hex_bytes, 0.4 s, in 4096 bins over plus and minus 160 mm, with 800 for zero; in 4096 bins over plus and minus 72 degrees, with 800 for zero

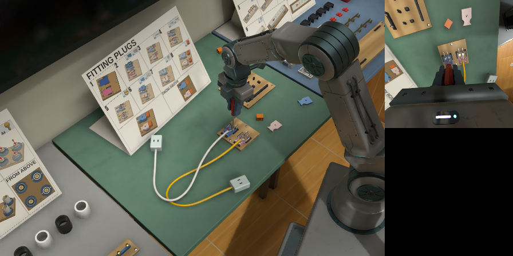R 103 1060 981, 0 100 0, 59 0 -81, 20. Base. Camera 1932, -2 76 65, 100 2 0

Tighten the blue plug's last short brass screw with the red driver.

80A7FF7CF80680644EDDA800800800
